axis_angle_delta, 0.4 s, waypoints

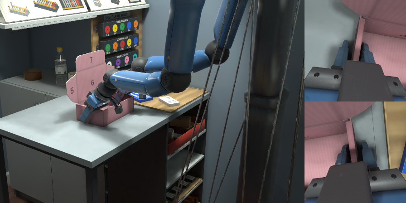R 558 -61 25, 55 -1 -83, 5 -100 4, 32. L 548 151 27, 59 5 -81, 4 -100 -3, 32. Base. Camera -481 1263 627, 51 -79 -33, -84 -55 2

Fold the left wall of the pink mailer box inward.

right position: 0.0 0.0 0.9; rotation: -0.37 -0.89 0.25 0.5
left position: 0.0 0.0 0.9; rotation: 0.68 -0.48 0.56 0.1
base: 0.0 0.0 0.0
